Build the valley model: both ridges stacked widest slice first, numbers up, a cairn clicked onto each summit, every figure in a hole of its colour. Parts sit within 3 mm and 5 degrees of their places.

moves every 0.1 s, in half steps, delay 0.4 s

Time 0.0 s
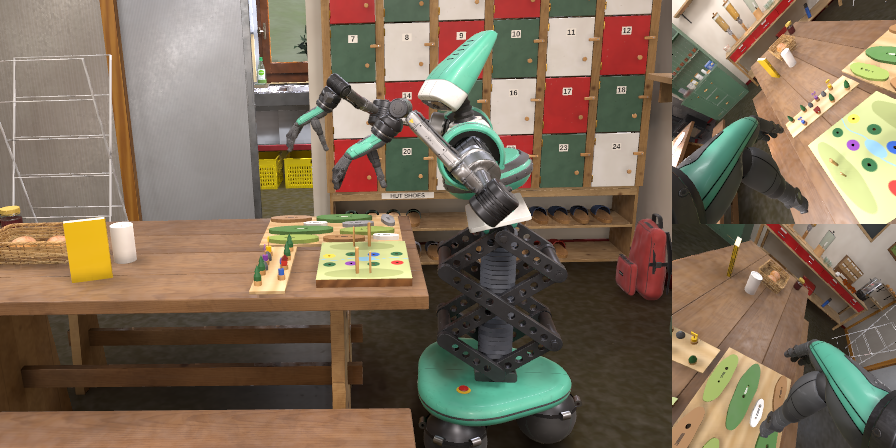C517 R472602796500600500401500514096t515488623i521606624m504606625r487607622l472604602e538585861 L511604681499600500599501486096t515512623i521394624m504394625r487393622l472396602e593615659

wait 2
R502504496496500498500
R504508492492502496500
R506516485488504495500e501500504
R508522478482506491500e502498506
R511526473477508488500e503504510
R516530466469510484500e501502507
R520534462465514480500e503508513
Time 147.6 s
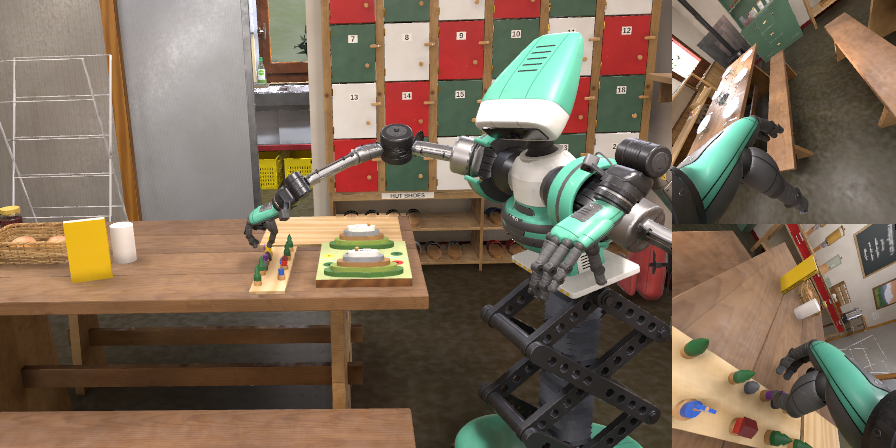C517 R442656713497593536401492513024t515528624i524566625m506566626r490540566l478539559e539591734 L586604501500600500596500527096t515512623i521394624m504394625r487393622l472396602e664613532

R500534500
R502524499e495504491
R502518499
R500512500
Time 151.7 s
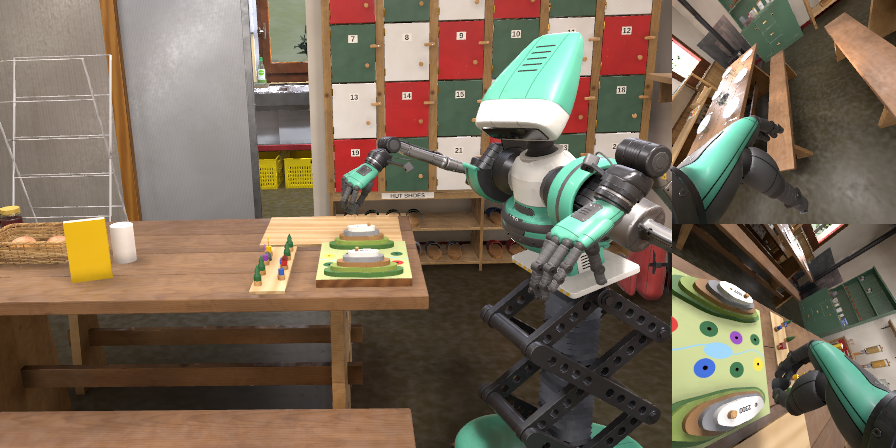C517 R512640744469594513442492419015t515531624i523559625m506562625r490542556l478542551e616626773 L586604501500600500596500527096t515512623i521394624m504394625r487393622l472396602e665613532

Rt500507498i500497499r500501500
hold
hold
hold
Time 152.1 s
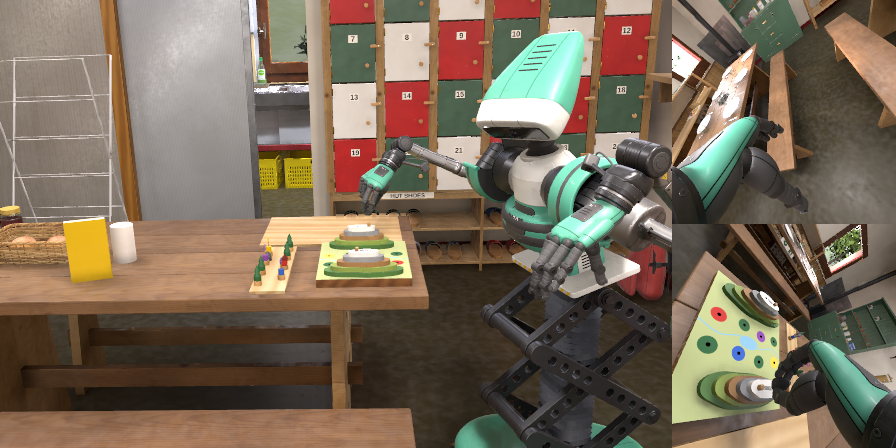C517 R520643748466593510454493412014t515531624i524559625m506562625r490542556l478542551e622629770 L586604501500600500596500527096t515512623i521394624m504394625r487393622l472396602e665613533

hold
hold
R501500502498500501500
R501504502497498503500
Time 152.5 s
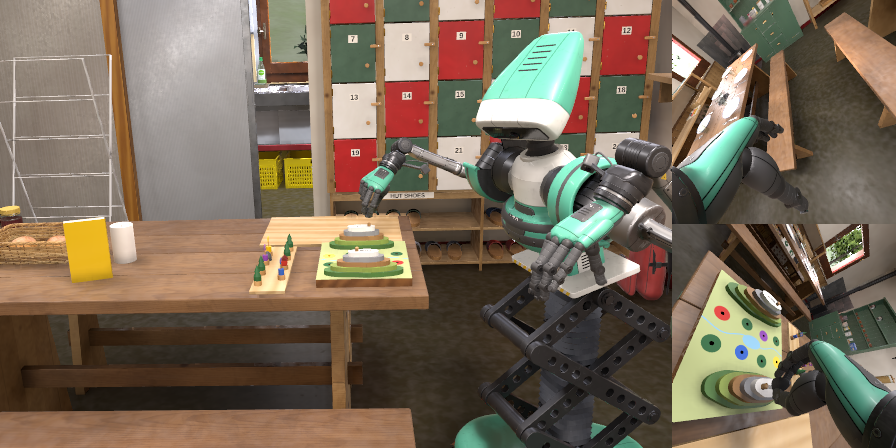C517 R520644748467594510454493412015t514531624i524559625m506562625r490543556l478542551e622629770 L586604501500600500596500527096t515512623i521394624m504394625r487393622l472396602e665613533

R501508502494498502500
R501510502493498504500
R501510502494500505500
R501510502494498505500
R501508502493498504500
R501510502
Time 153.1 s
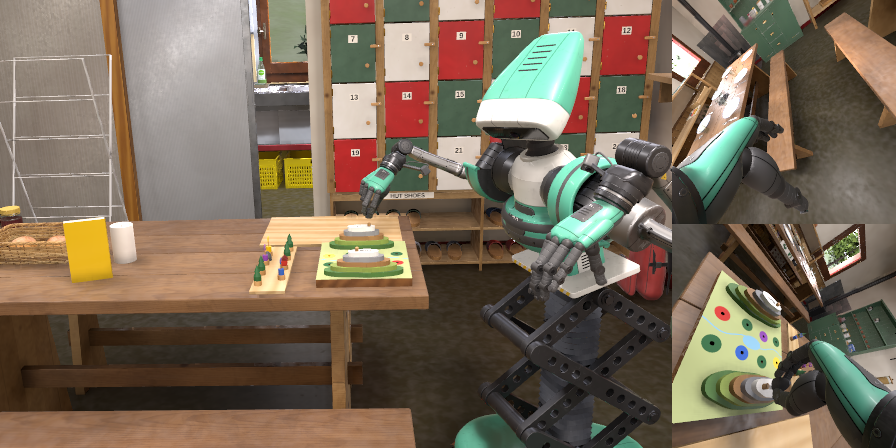C517 R520645748465593507455490411015t514531624i524559625m506562625r490543556l478542551e623631769 L586604501500600500596500527096t515512623i521394624m504394625r487393622l472396602e665613533

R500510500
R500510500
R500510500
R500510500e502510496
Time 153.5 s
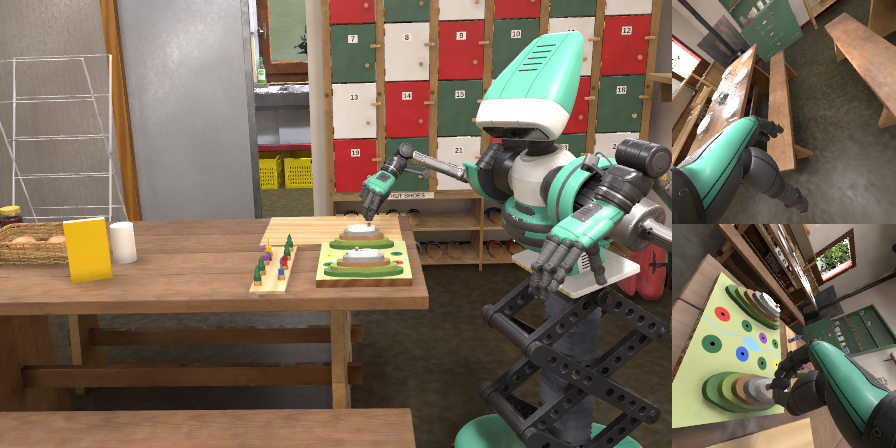C517 R521647748462593502456484412015t514531624i524559625m506562625r490543556l478542551e625633768 L586604501500600500596500527096t515512623i521394624m504394625r487393622l472396602e665613533

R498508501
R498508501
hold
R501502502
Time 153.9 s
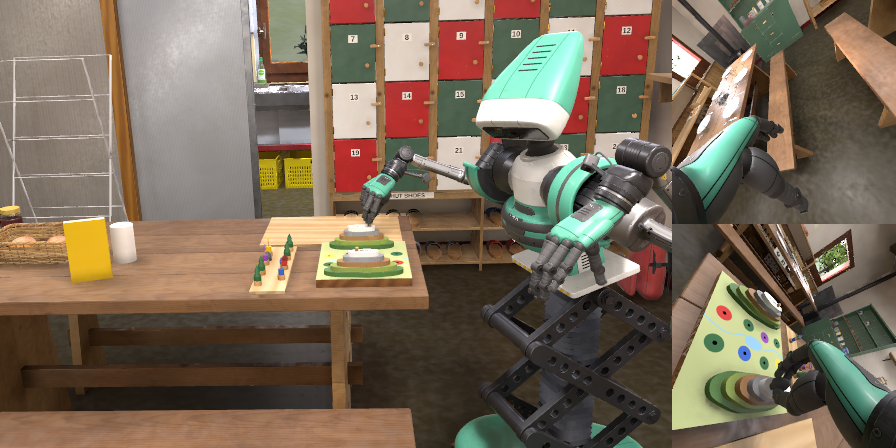C517 R521649748462593502456484412015t514531624i524559625m506562625r490543556l478542551e625633767 L586604501500600500596500527096t515512623i521394624m504394625r487393622l472396602e665613533

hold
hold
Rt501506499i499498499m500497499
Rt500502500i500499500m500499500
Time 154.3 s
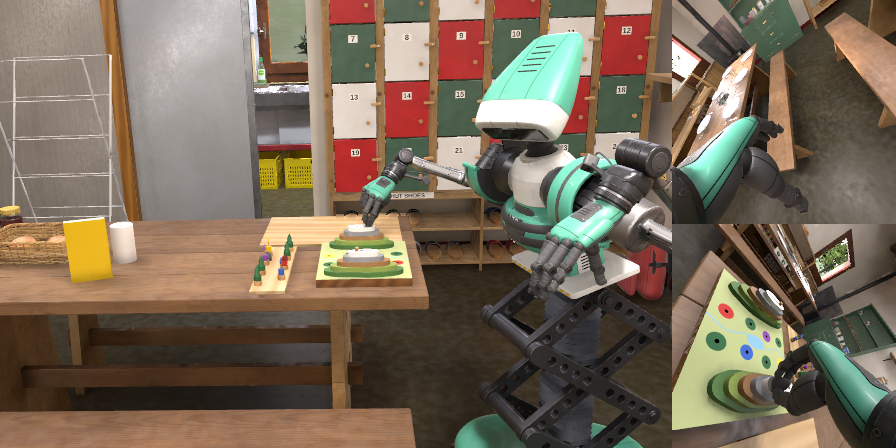C517 R521651748462593502456484412015t514531624i524559625m506562625r490543556l478542551e625634767 L586604501500600500596500527096t515512623i521394624m504394625r487393622l472396602e664613532

Rt500499500i500501500m500501500
Rt500499500i500501500m500501500
Rt500498500i500502500m500502500
Rt500497500i500503500m500502500
Rm500502500
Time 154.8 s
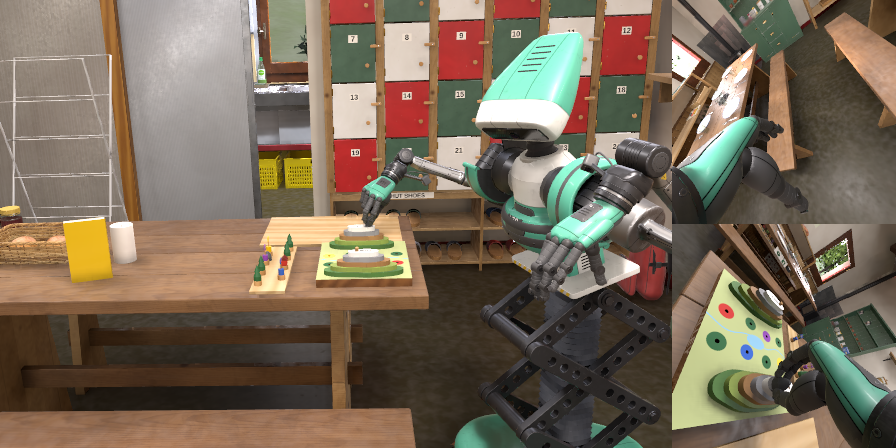C517 R521651749462593502456484412015t514531624i524559625m506563625r490543556l478542551e625634767 L586604501500600500596500527096t515512623i521394624m504394625r487393622l472396602e664613532

Rt500499500i500504500r500499502l500499501
R500498500r500497503l500499504
R500490500t501500500r500497504l501498506
R502484499r500499506l500500504
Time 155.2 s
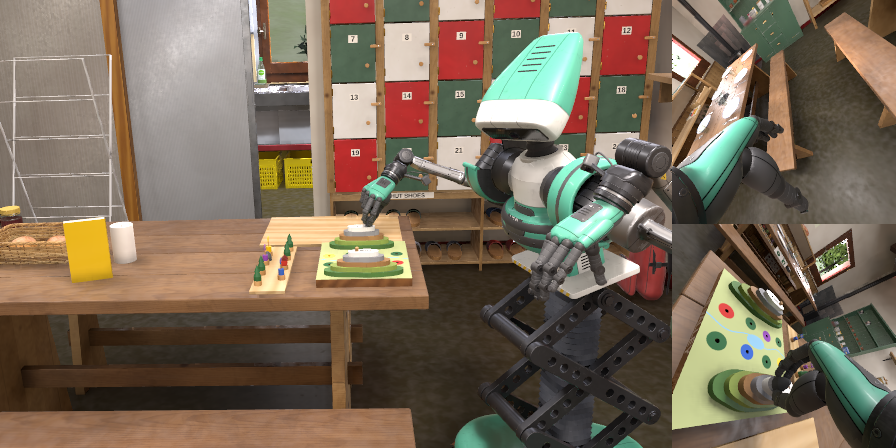C517 R521651749462593502456484412022t514527624i524563625m506566625r490543556l478542551e625634767 L586604501500600500596500527096t515512623i521394624m504394625r487393622l472396602e664613532

R502486499l500500503
Rr500499503l500500502
Rr500500502
Rr500500502l501500501
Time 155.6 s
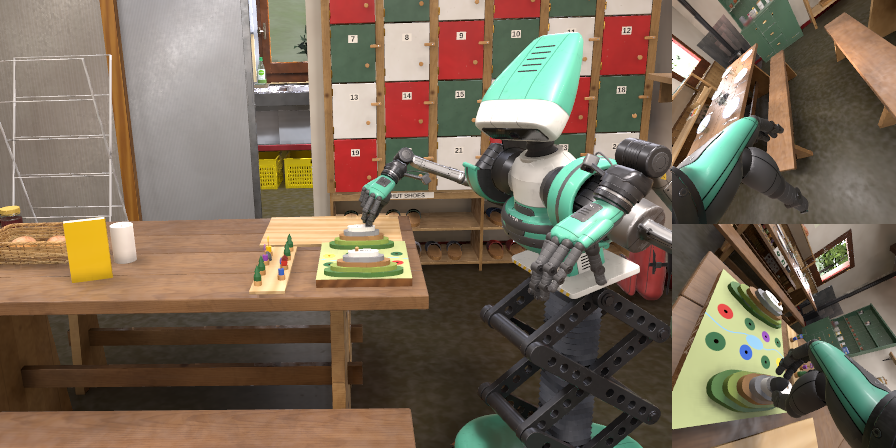C517 R521649749462593502456484412024t515527624i524566625m506566625r490540561l478540556e625633767 L586604501500600500596500527096t515512623i521394624m504394625r487393622l472396602e664613532

Rt500503500i499497500m500497500l501499502
R500500500t500505500i499495500m500495500
Rt500505500m500495500r500500501
Rt500504500i500495500m500495500
Rt500504500i500495500m500495500
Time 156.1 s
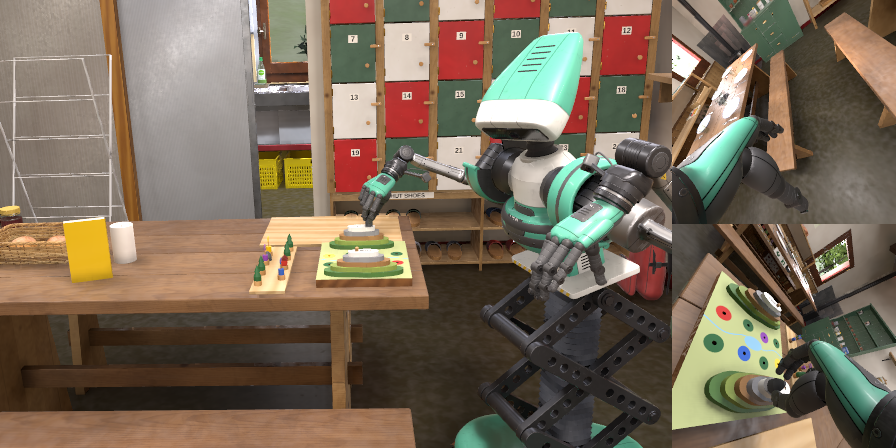C517 R521649749462593502456484412023t515528624i524565625m506566625r490540565l479540558e625633767 L586604501500600500596500527096t515512623i521394624m504394625r487393622l472396602e664613532

R500500500t500499500i500495500m500497500
Rt500501500i500498500
Rt500508498i500498499m500496498r500500499l500500499
Rt501515496i499496498m499494497r500500497l500500497
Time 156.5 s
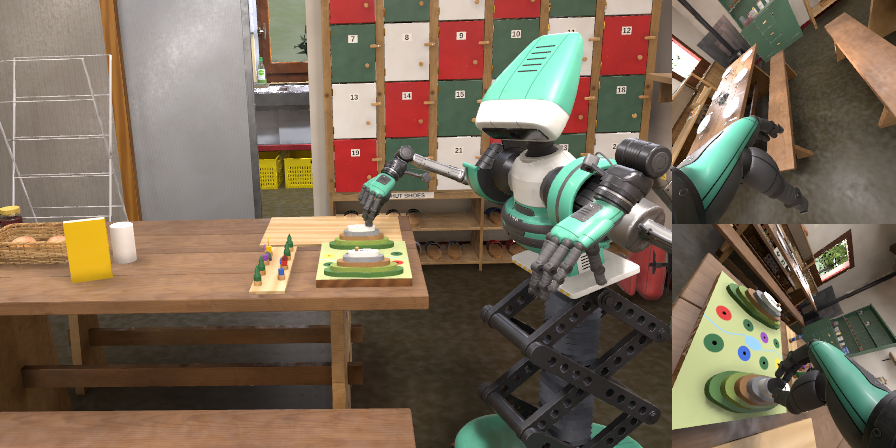C517 R521649749462593502456484412013t515532625i524559626m506560626r490540566l479539560e625633767 L586604501500600500596500527096t515512623i521394624m504394625r487393622l472396602e664613532

Rt502518494i499494497m499492496l501500497
Rr500500497
R500502500i499492498m500492497r500500497l501501497
Rm500491496r500500497
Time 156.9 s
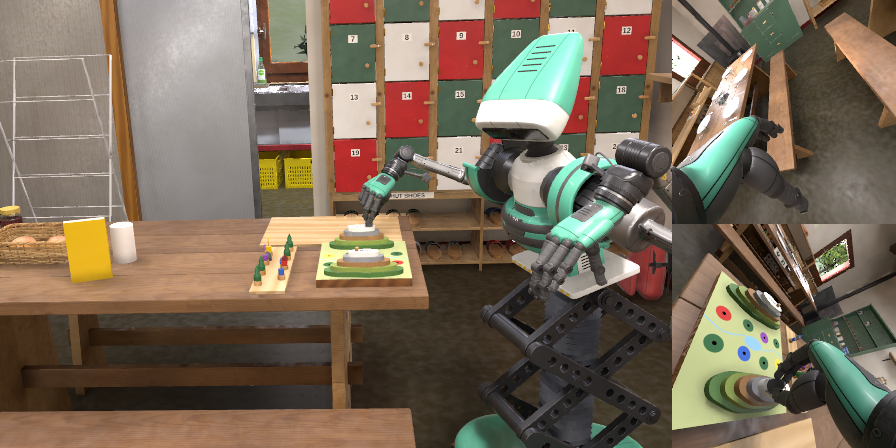C517 R521649748462593502456484412011t515532625i524558625m507559626r490540566l479539559e625633767 L586604501500600500596500527096t515512623i521394624m504394625r487393622l472396602e664613532

R500506500t501514496i498493498m500492497r500500497l500500498
R500510500t501515495i498493497m500491496r500500497l500500498
R498514501500500500500l500500498
R498516501r500501498l500501498
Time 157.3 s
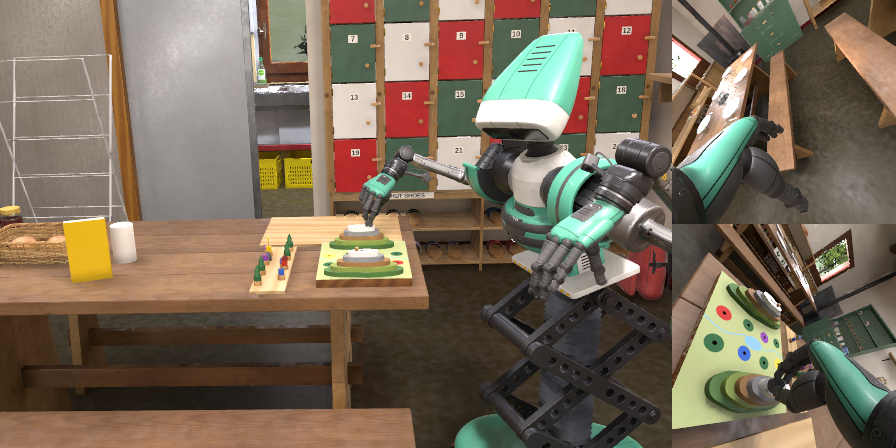C517 R521649749462592502456484412008t515535624i524557625m506559626r490540561l479540555e625633767 L586604501500600500596500527096t515512623i521394624m504394625r487393622l472396602e664613532

R498520501
R498522501
Rt502516495r499501499l500501499
Re504492502
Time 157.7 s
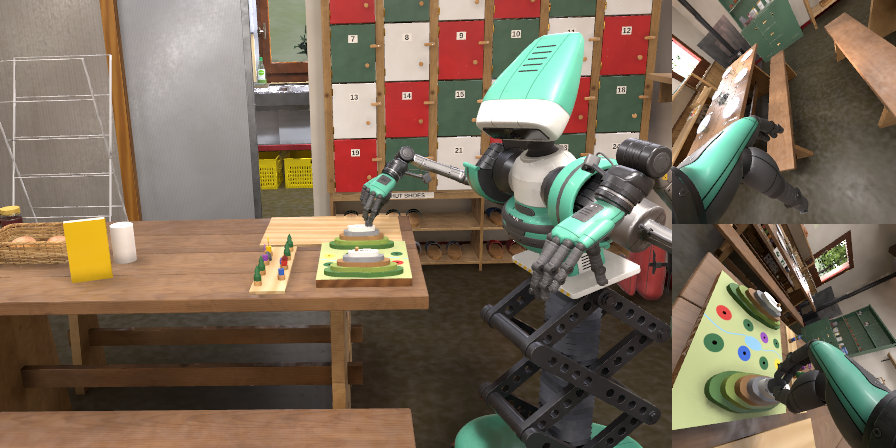C517 R521649748461592502456484412009t515534624i524557625m506559626r491540558l479540553e625633767 L586604501500600500596500527096t515512623i521394624m504394625r487393622l472396602e664613532

R498514501
R498508501r500501499e504482507
R498504501
R497500500
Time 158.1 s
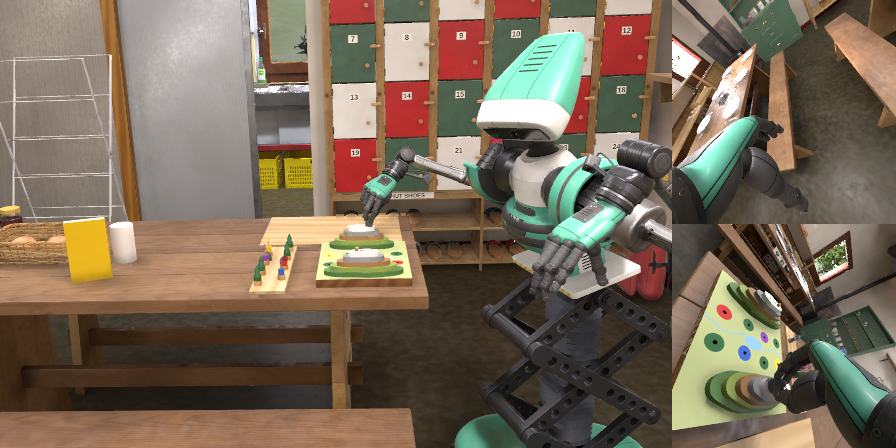C517 R521649748461592502456483412009t514534624i524556625m506559625r490541557l478541551e626633767 L586604501500600500596500527096t515512623i521394624m504394625r487393622l472396602e665613532

hold
R500500500
hold
hold
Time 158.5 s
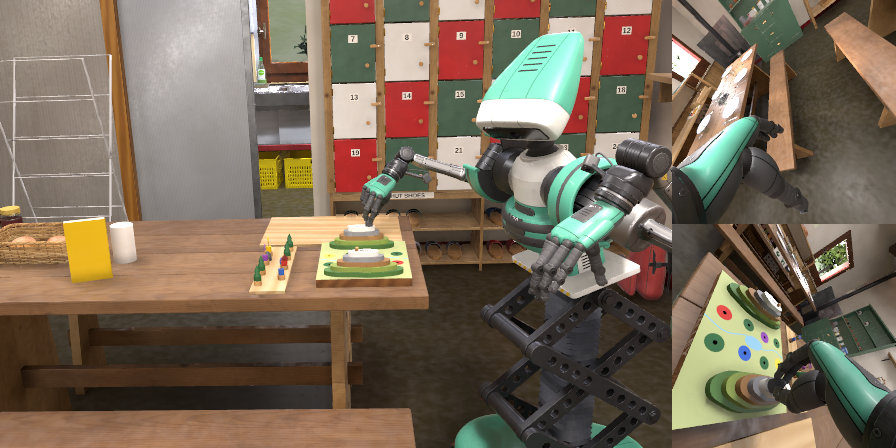C517 R521649749462592502456484412009t515534624i524556625m506558626r490542556l478541551e626630768 L586604501500600500596500527096t515512623i521394624m504394625r487393622l472396602e665613532

R493482498t501508498i499497499m500496498
R481460495499504498500t500501500i500500501m500500501
R446442488498510494500t500498500i500502500m500504501
R411438481498518491500t499493501i501505500m500507501r500500501l500500501e403448537
R384450474498522488500t500491501i500509500m500509500r500499504l500500503e385432534
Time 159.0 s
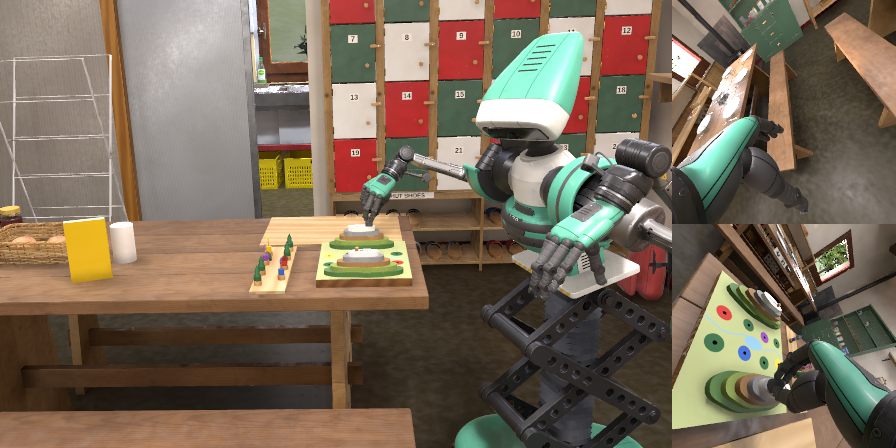C517 R520648749462593502456484412006t515535624i524556625m506556624r490542556l478541551e626630769 L586604501500600500596500527096t515512623i521394624m504394625r487393622l472396602e665613532

R375466472498526488500t500494500i500508501l500499503e376424520
R369482472500526487500i500506501m500504500r500499507l501498505e377420506
R368490473501528489500l500499503
R366502471501528489500r500500504l500500503
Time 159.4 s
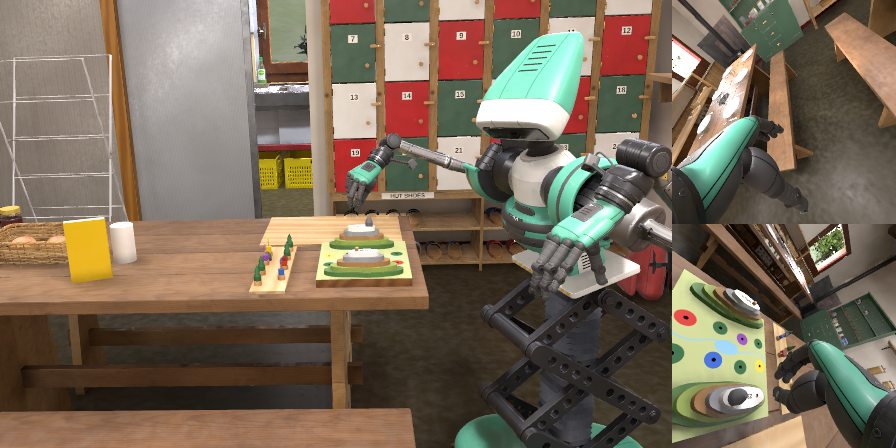C517 R503636745468595505445486418015t515531624i524560625m506562625r490541558l478541552e607619776 L586604501500600500596500527096t515512623i521394624m504394625r487393622l472396602e665613532

R368510470501528492500r500500502l500500502
R372528472502526493500e383434442
R377546475504526492500r500500501e387448425
R393566478503522495500l500500501e399474420
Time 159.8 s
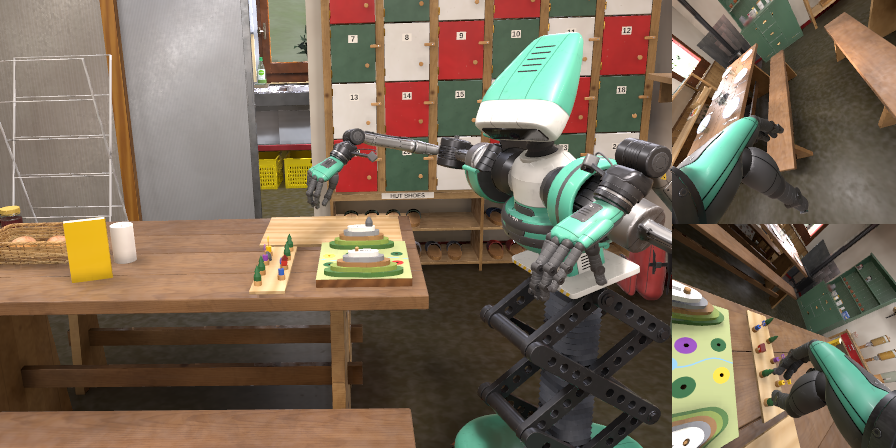C517 R476634740480598510429493430023t515528624i524566626m506566626r490540564l478540557e580601774 L586604501500600500596500527096t515512623i521394624m504394625r487393622l472396602e664613532

R414584481503518497500e417504426
R445574491502512499500e446516448
R475552498501506502500l501499501
R494526502
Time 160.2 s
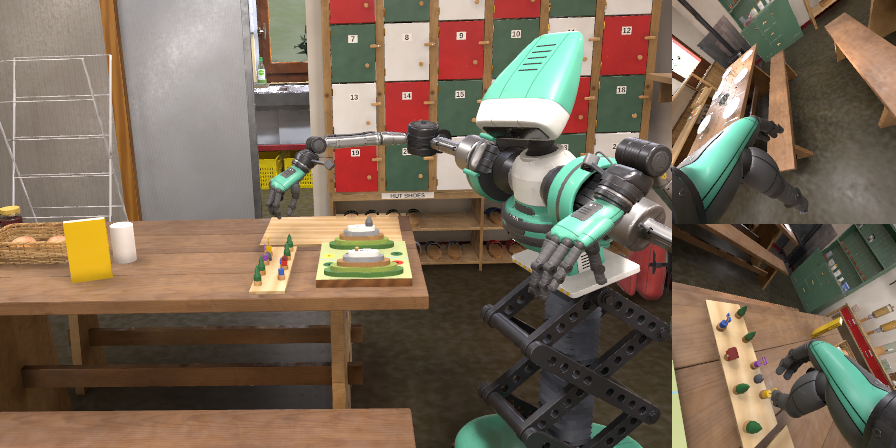C517 R451644734490598514417499444023t515528624i524566626m506566625r490540566l478540558e556590759 L586604501500600500596500527096t515512623i521394624m504394625r487393622l472396602e665613533

hold
hold
R498502501
hold
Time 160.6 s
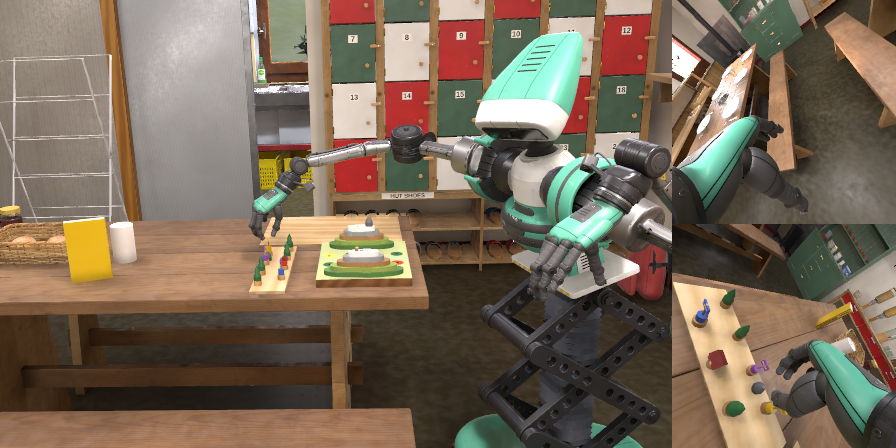C517 R443655733491598516414501448023t515528624i524566626m506566625r490540566l479539559e549593751 L586604501500600500596500527096t515512623i521394624m504394625r487393622l472396602e665613532

R500500500
hold
hold
hold
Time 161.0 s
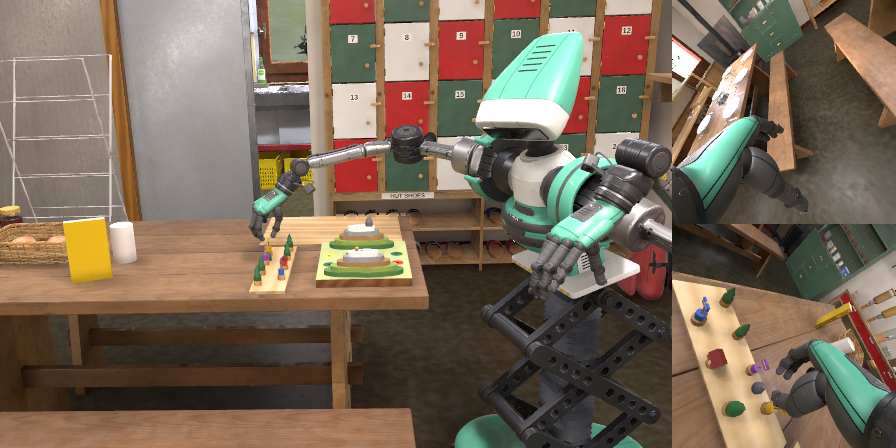C517 R443655733491598516414500448023t515528624i524566626m506566625r490540566l479539560e549593751 L586604501500600500596500527096t515512623i521394624m504394625r487393622l472396602e665613532

hold
R501510502500502497500
R501520502
R501526502
R500526500
R500528500
R500526500
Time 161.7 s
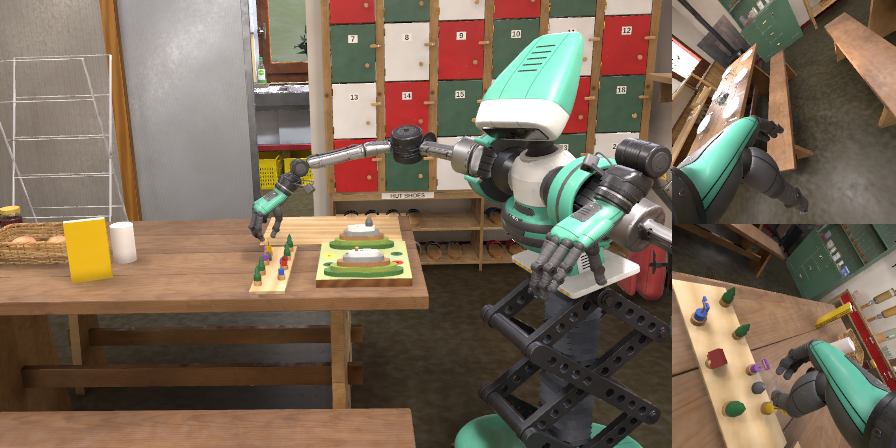C517 R443656733491598516414501449023t515528624i524566626m506566625r490540566l479539560e548593751 L586604501500600500596500527096t515512623i521394624m504394625r487393622l472396602e665613532

R500528500
R500526500
R500524500
R500522500
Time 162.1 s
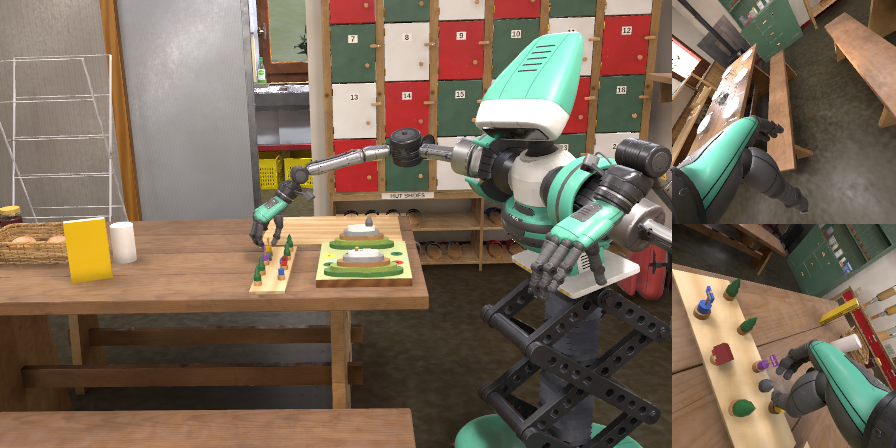C517 R443662733492598516414501449023t515528624i524566626m506566625r490540566l479539560e548595750 L586604501500600500596500527096t515512623i521394624m504394625r487393622l472396602e665613532

R500520500
R500516500
R500508500
hold
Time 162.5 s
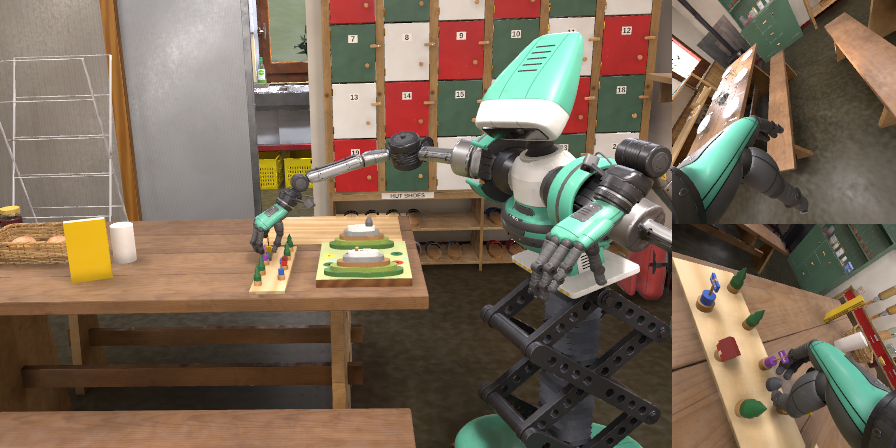C517 R443668733492598516414501449023t515528624i524566626m506566625r490540566l479539560e547598750 L586604501500600500596500527096t515512623i521394624m504394625r487393622l472396602e665613532

hold
R500500500
hold
Rt500504500i500494500m500495500
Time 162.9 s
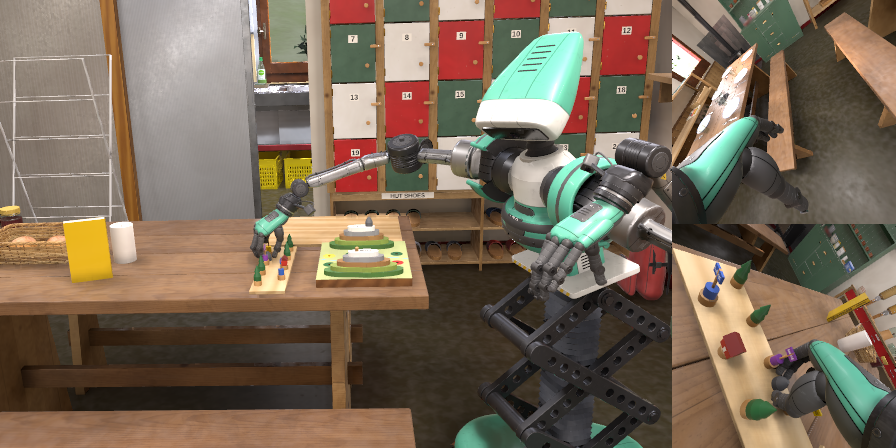C517 R443671733492598516414501449023t515528624i524566626m506566625r490540566l479539560e547600749 L586604501500600500596500527096t515512623i521394624m504394625r487393622l472396602e665613532

hold
Ri500494500m500494500
Rt500499500i500493499m500499499
Rt500504499i499498499m500498499
Rt501509498i499497499m500496498r500500498l500501498
Rt501511498i499499499r500500497l501500497
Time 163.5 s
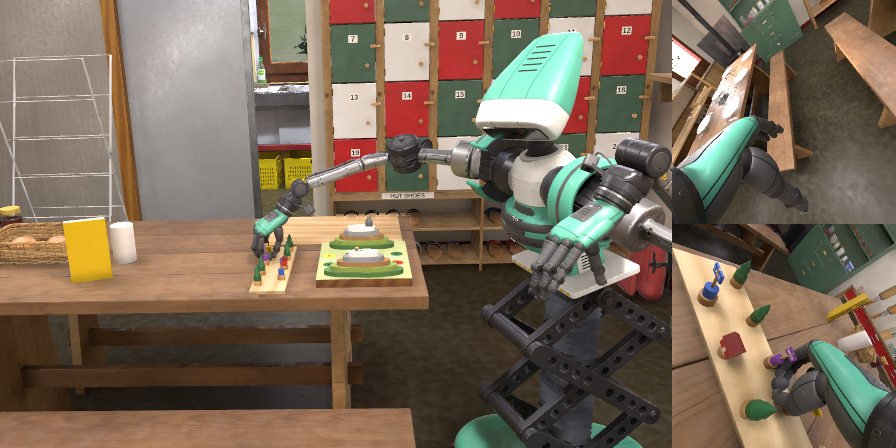C517 R443671733492598516414501449018t515530624i524561626m507563626r490540566l479539560e546600749 L586604501500600500596500527096t515512623i521394624m504394625r487393622l472396602e665613532

Rt501508498m500497499
Rt501508498i499497499m499496499r500500497l500500497
Ri499496499r500500497
R501488502l500500498
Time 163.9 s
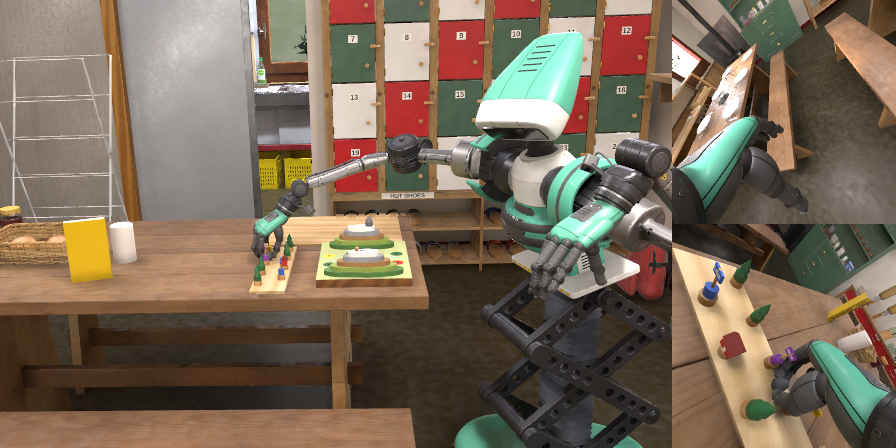C517 R443671733492598516414501449016t515530624i524560626m507562625r490540564l479539558e546600749 L586604501500600500596500527096t515512623i521394624m504394625r487393622l472396602e665613532

R503468500r500500497l501501498e504478505
R509436495500498500500
R519402489500494500500t500507498r500501497l500501498
R530382483500492500500t500508498m500495498
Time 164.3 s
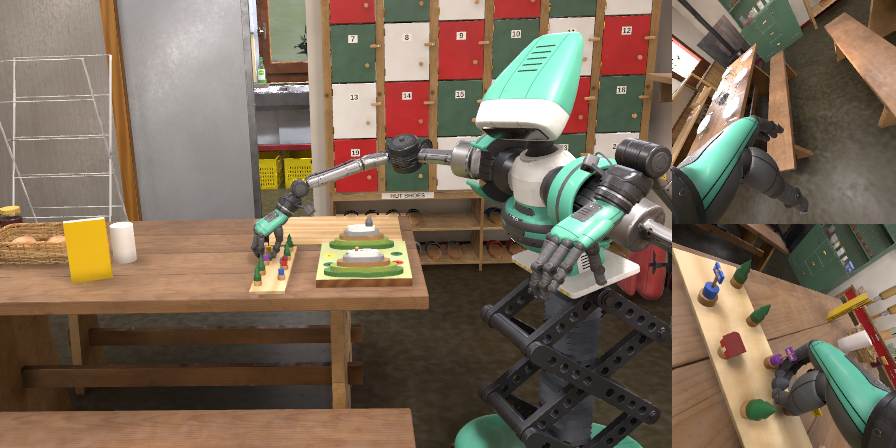C517 R443671733492598516414501449016t515531624i523560626m506562626r490540561l479539555e547599749 L586604501500600500596500527096t515512623i521394624m504394625r487393622l472396602e665613532

R537374479500492497500t500509497i500495498l500501498
R545378473500490497500t500510497m500494497r499501498e532464525
R555384467499488498500t501511497i499495498l500501499e536468527 Le496502498
R572398458499484498500r500501499
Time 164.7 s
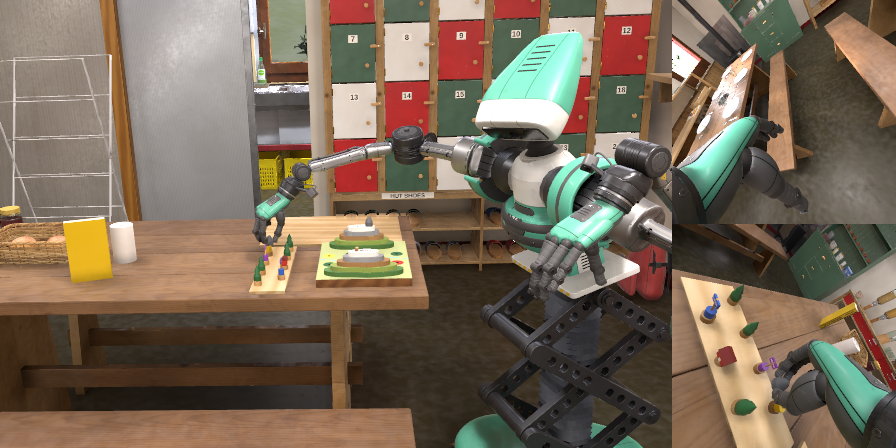C517 R447652731491598516416501446016t515531624i523560626m506562626r490541558l479540553e551592754 L586604501500600500596500527096t515512623i521394624m504394625r487393622l472396602e665613532

R588424447500480497500r500502499
R599442438499476498500
R609470434499476498500
R614494430500474497500
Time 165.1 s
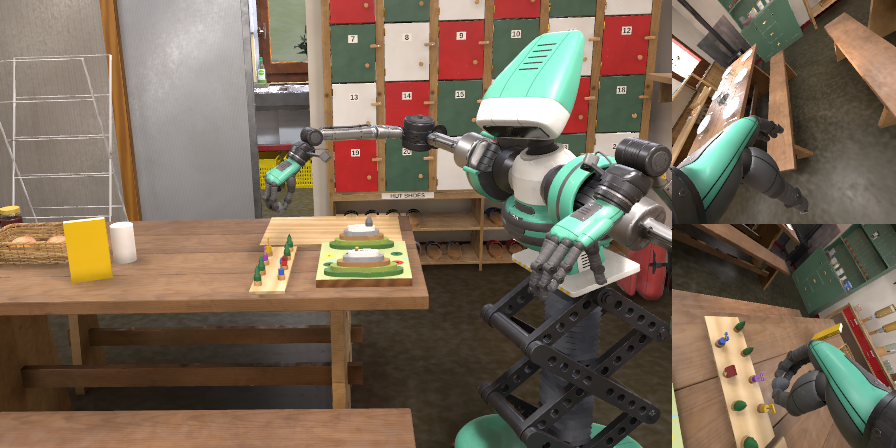C517 R458628724490598514421501439015t515531624i524559625m506562625r490542556l478542551e560586761 L586604501500600500596500527096t515512623i521394624m504394625r487393622l472396602e664613532

R614510428500474497500
R610528431499474498500
R603550437499474498500
R590570443497478497500
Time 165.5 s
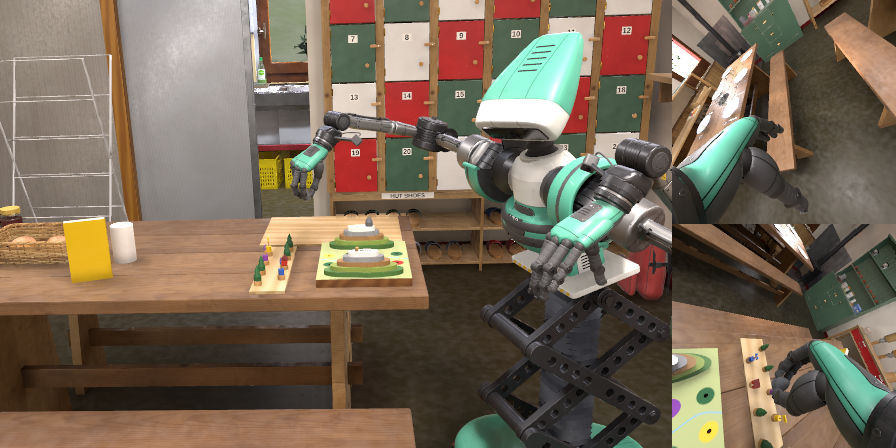C517 R480620709487598512433500426015t515531624i523559625m506562625r490543556l478542551e569590768 L586604501500600500596500527096t515512623i521394624m504394625r487393622l472396602e664613532

R574588454499484496500
R550584469499488498500
R526562484t500509497i500496499m500496498
R509534495t500510497m500495498
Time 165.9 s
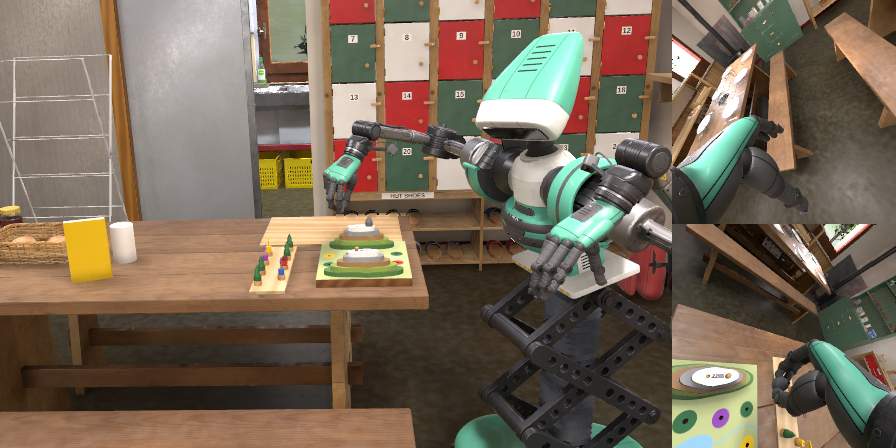C517 R502630696485598510447500415015t515531624i523559625m506562625r490543556l478542551e576597772 L586604501500600500596500527096t515512623i521394624m504394625r487393622l472396602e664613532

R502514499t500507498i500497499m500496499
Ri499497499
R500500500
hold
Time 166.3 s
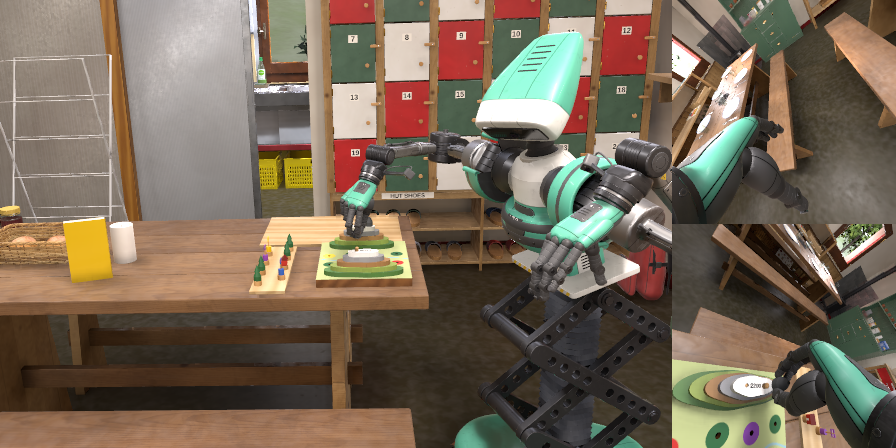C517 R509643691485598509451500413015t515531624i524560625m506562625r490543556l478542551e579600774 L586604501500600500596500527096t515512623i521394624m504394625r487393622l472396602e664613532

hold
hold
hold
hold
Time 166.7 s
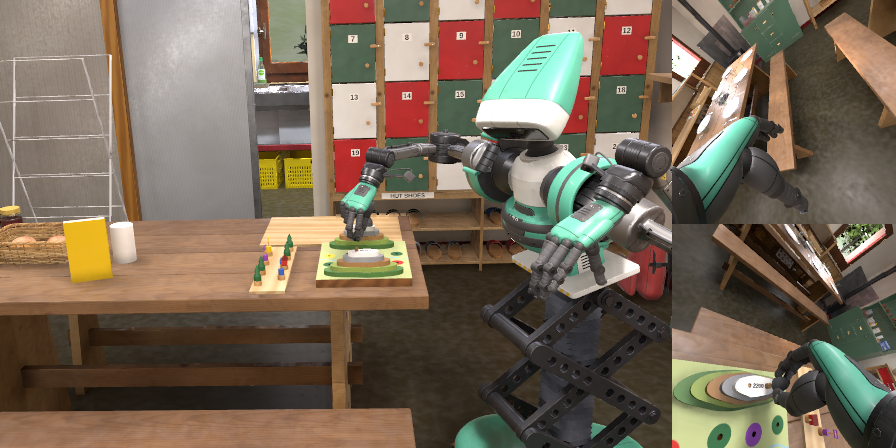C517 R509644691485599508451500413015t515531624i524560625m506562626r490543556l478542551e579600774 L586604501500600500596500527096t515512623i521394624m504394625r487393622l472396602e664613532

R500500500
R500504500501500502500
R500508500500500503500
R500510500501500504500
R500510500501500504500
R502510499500498506500
R500510500
R500510500500500503500
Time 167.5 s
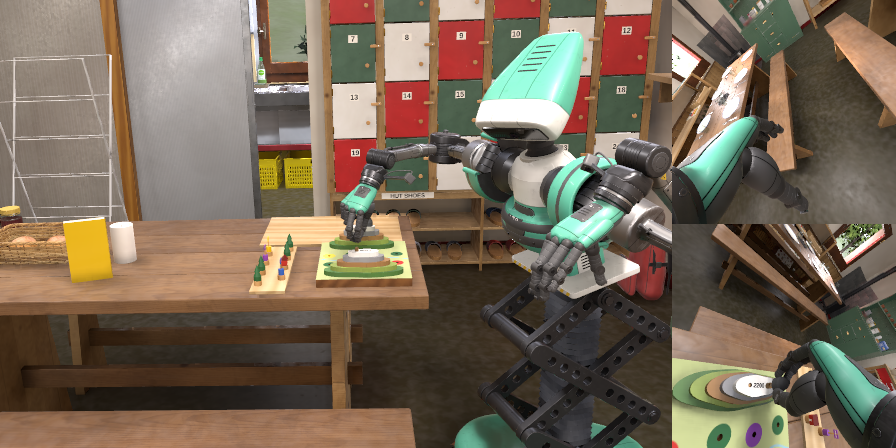C517 R508645691483598509451500413015t515531624i524560625m506562626r490543556l478542551e580601774 L586604501500600500596500527096t515512623i521394624m504394625r487393622l472396602e664613532

R499510498
R500510500
R500510500
R500510500
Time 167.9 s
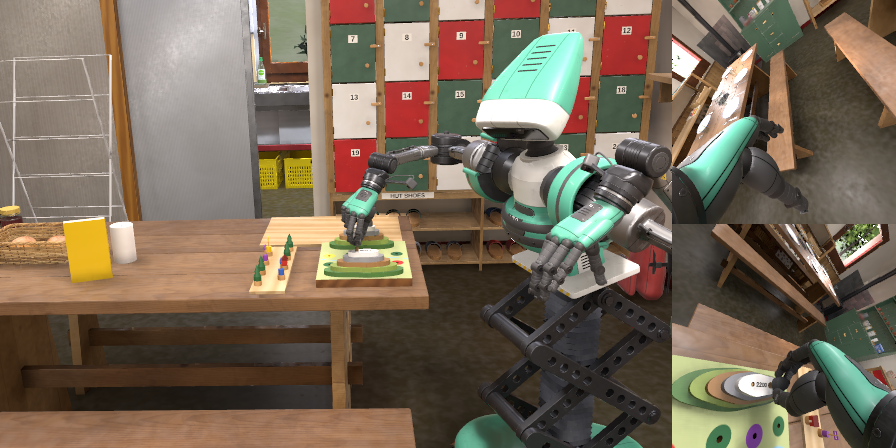C517 R508647691481598509452498412015t515531624i524560625m506562626r490543556l478542551e581601774 L586604501500600500596500527096t515512623i521394624m504394625r487393622l472396602e664613532

R500510500
R500508500
R500506500
hold
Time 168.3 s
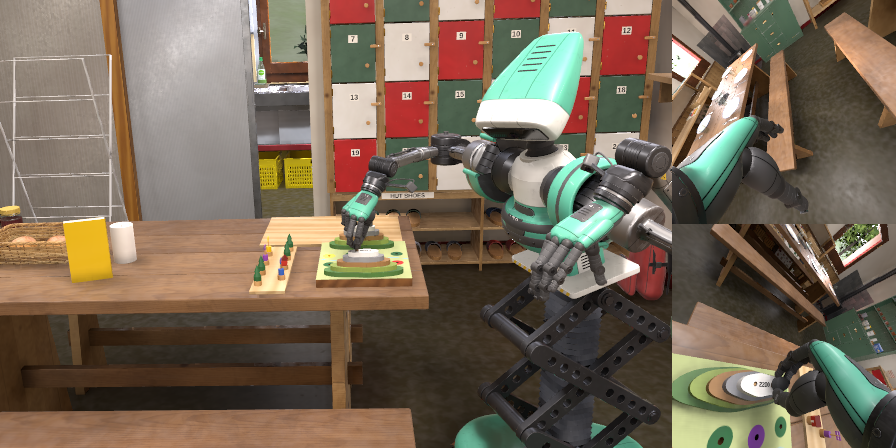C517 R508650691480598509452498412015t515531624i524560625m506562626r490543556l478542551e581602774 L586604501500600500596500527096t515512623i521394624m504394625r487393622l472396602e664613532

hold
Rt501505499i500498500m500496499
Rt500502500i500499500m500499500
Rt500499500i500501500m500501500
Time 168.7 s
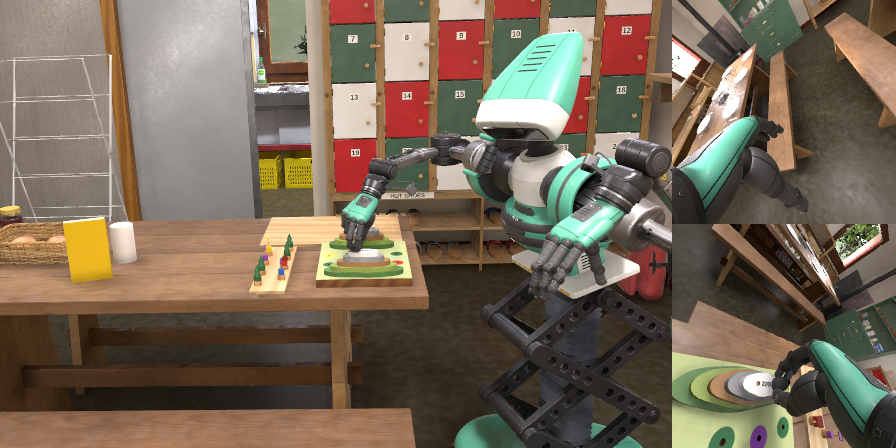C517 R508651691480598509452498412015t515531624i524560625m506562626r490543556l478542551e581602774 L586604501500600500596500527096t515512623i521394624m504394625r487393622l472396602e664613532

Rt500499500
Rt500498500i500502500m500502500
Rt500498500i500503500m500502500
Ri500502500
Ri500504500m500502500r500498504l500498502
R501498502t501500500r500499503l501497503
R501488502r500498507l500498505
R500480500m500500499r500500504
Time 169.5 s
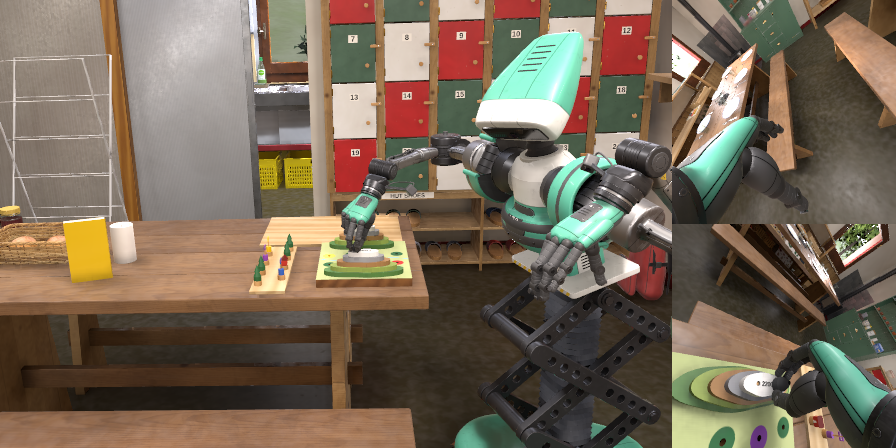C517 R508651691480598509452498412022t514528624i524563625m506565626r490543556l478542551e581602774 L586604501500600500596500527096t515512623i521394624m504394625r487393622l472396602e664613532

R500486500r500500504l500500503
R500494500r500500502
Rr500500502l501500502
hold
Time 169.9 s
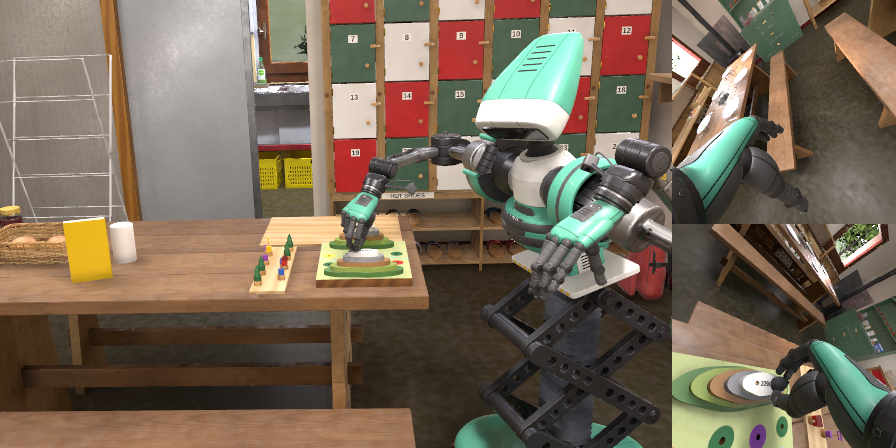C517 R508649691480598509452498412024t515527624i524566625m506566626r490541562l478539556e581602774 L586604501500600500596500527096t515512623i521394624m504394625r487393622l472396602e664613532

Rt500502500i500497500m500498500r500499502l500500502
Rt500504500i500495500m500496500
R500500500t500504500i500495500m500496500l500500501
Rt500504500i500494500m500496500
Rt500503500i500494500m500496500
R500500500t500503500i500494500m500496500
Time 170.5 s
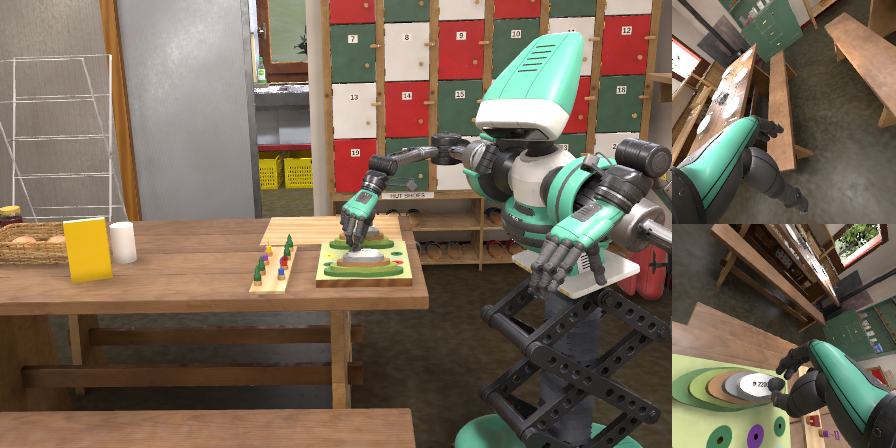C517 R508648691480598509452498412023t515528624i524565625m506566625r490541565l479539559e581602774 L586604501500600500596500527096t515512623i521394624m504394625r487393622l472396602e664613532

Rt500499500i499500499m500496500
Rt500501500i499498499m501500500
Rt500507498i499495498m500498499r500500499l501500499
Rt501512497i499492498m500496498r500500497l501500497
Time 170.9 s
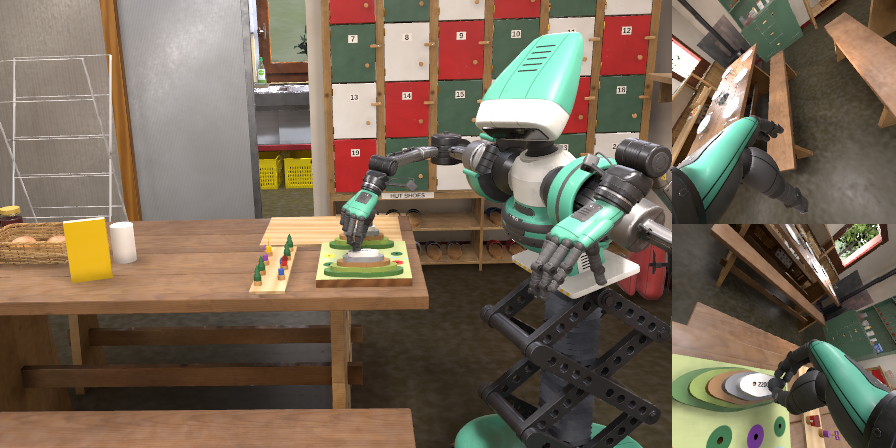C517 R508648691480598509452498412012t515532624i524558626m506560625r490540566l478539560e581602774 L586604501500600500596500527096t515512623i521394624m504394625r487393622l472396602e664613532

Rt501512497
R500502500m499495498r500500497l501500497
R500504500r500500497l501500497
R500506500t502511496m499494497
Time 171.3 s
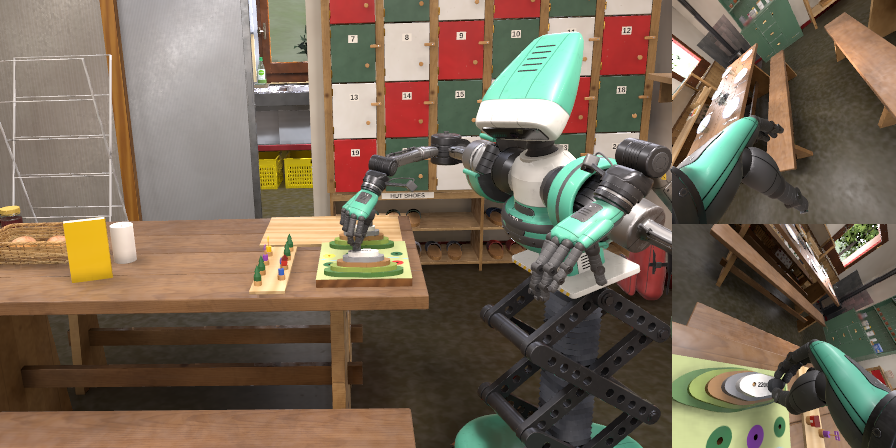C517 R508648691480598509452498412012t515532624i524558626m507559625r490540566l479539559e581602774 L586604501500600500596500527096t515512623i521394624m504394625r487393622l472396602e664613532

R498510501t502513496i498493498r500500497l500500498
R498512501t503515495m500493497r500500497l500500498
R500516503i498493497l500501498
R500518503r500501498
